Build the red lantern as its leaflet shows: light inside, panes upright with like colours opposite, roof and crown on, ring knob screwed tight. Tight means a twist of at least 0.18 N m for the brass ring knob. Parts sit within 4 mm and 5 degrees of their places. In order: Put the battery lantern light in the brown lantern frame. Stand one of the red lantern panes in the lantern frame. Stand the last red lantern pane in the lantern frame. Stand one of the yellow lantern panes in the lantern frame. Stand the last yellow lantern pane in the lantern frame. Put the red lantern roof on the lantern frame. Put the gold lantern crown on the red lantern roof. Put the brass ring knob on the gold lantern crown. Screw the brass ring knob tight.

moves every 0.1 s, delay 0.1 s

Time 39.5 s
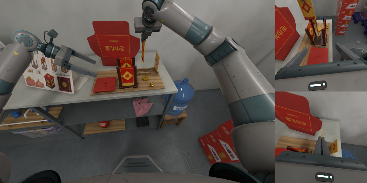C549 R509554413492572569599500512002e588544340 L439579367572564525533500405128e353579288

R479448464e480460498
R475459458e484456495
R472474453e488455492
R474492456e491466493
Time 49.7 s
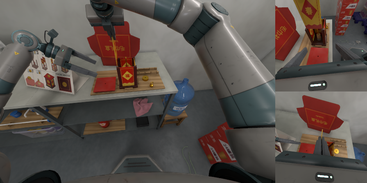C549 R468544388491572569599500513002e556520339 L439579367572564525533500405128e353579288

R501515499
R501521499
R501529499499500500500
R501540499
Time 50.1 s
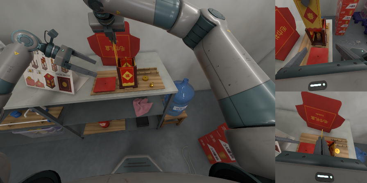C549 R468550388491572569599500512002e556523340 L439579367572564525533500405128e353579288

R501549499
R501556498500500500500
R501558498
R501556498
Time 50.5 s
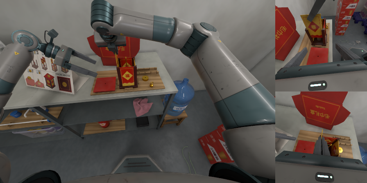C549 R468567388491572569599500512002e557532342 L439579367572564525533500405128e353579288

R501551498
R501540498
R501527498
R501514499
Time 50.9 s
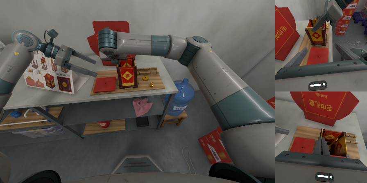C549 R468583388491572569599500512002e558543344 L439579367572564525533500405128e353579288

hold
hold
R501500499
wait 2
R501500499500500500530 L499502502498502503500
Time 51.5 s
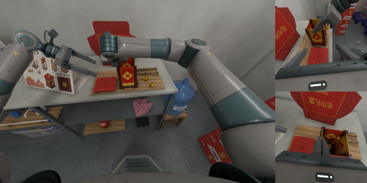C549 R468585388491572569599500513002e558545344 L439579367572564525533500405128e353579288

L497505504496505507500
L494508507492508512500
R502497499 L491508507490509515500
R502488495 L490505504488510517500
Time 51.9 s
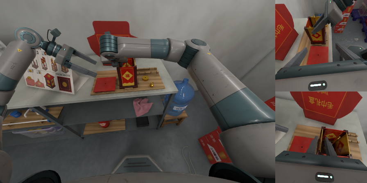C549 R468586388491572569599500513032e559545344 L438580369570569519529498404128e356577292

R502477489499500500500 L490503501488511518500
R499466476495500499500 L492508504488512519500e527470538
R496463464489500499500e487469496 L496517510488511518500e529470537
R489472451485500498500e481462494 L501531521490509515500e529474534
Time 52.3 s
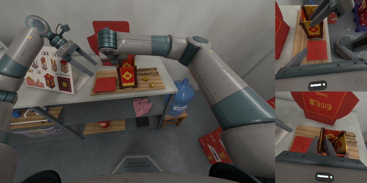C549 R468580385492573568599500512032e558542344 L435583370556583501518489402128e363570304

R483488444483500498500e476460492 L507543530493506511500e531488531
R477509442484500498500e471472492 L514552533e531503526
R475526446486501498540e469492495 L519555530
R474540454487501498540e468512498 L520549518
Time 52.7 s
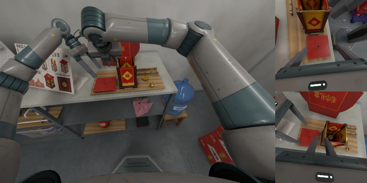C549 R463575368493584554599500513032e551530341 L436595379544589487511481402128e373564315

R475549463489501499540 L518539506
R475555472490500499519 L512524499
R476559478491500499500 L507511497
R477560485491500499500
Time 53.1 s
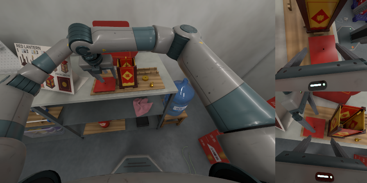C549 R455589355495590543599500511090e541535341 L442609383543589487511481402128e377570317

R480559491492500499500
R486551497494500500500
R491539501496500500500
R497523502
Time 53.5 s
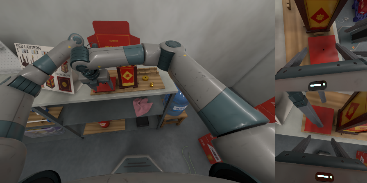C549 R447609352497594534599499511090e534547340 L442610383543589488511481402128e377571317

R499511501
hold
hold
hold
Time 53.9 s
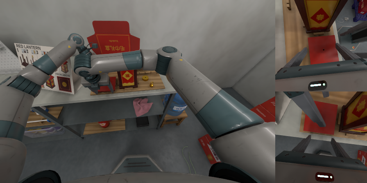C549 R446615353497595533599499511090e533551340 L442610383543589488511481402128e377571317

R500505503 L503506500500500501500
R500512507 L504513501
R500517509 L505518500
R500518508 L504518500
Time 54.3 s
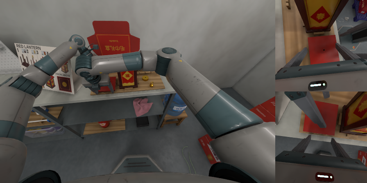C549 R446617354497594533599499511090e533552340 L443612383543590488511481402128e378571317

R500516506500500501500 L503516499
R500513503 L503513498
R501508503 L502508496
R501504504 L502503495
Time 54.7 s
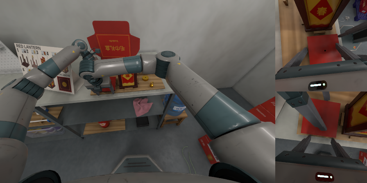C549 R446623356496595532599500511090e533556340 L444618383543590488511481402128e378574316

R501501504 L501500493
R500499504 L501499493
hold
hold
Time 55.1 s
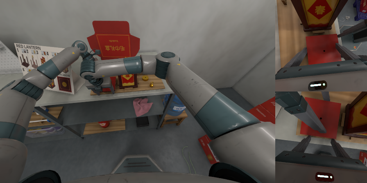C549 R445624357496595532599500512090e533557340 L444619382542590489512482402128e377575315

L502499496
R502499503501500500500
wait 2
R501491502 L502492496
R501481502 L502482496
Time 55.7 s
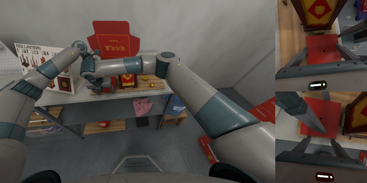C549 R445624357496595531599500512090e533557340 L444619382542590489512483402128e376575315

R501465503 L501466496
R500451503 L501452496
R500440504 L501441497
R501433505 L501435498
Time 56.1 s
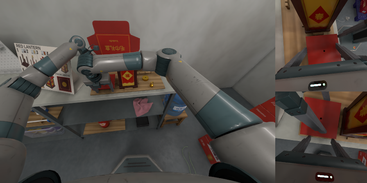C549 R445616357496595531599500512090e533552340 L444610382542590489512483402128e377571316

R503431506 L504432499e510459513
R506430506 L507431499e511452513
R512431506e502474498 L513431500e514447512
R519433507e513463497 L519433500e518448514
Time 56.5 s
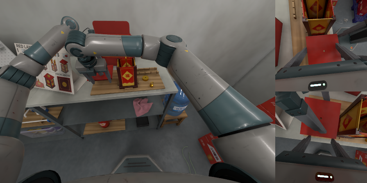C549 R446595358497595531599500512090e533539339 L444590383542590489512483402128e378559319

R528437508e524455497 L528436501e526453515
R537441509e535448496 L537441502e532454516
R545448510e542458497 L546448503e538456517
R552454511 L552454504
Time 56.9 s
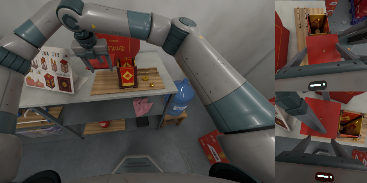C549 R453575360496595531599500512090e539526338 L451570384542590489512483402128e385543323

R557462512501500500500e553473497 L558462505498500500500
R562471513e559474495 L562471506
R564487513501500500500 L564487505
R562502511 L563502504
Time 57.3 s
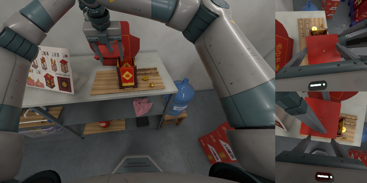C549 R470562363496595531599500513090e555515337 L468557388542590489512482402128e399531329

R549516509501500500500 L550515501
R533521507 L534522500499500499500
R517518505 L517517497
L507509495
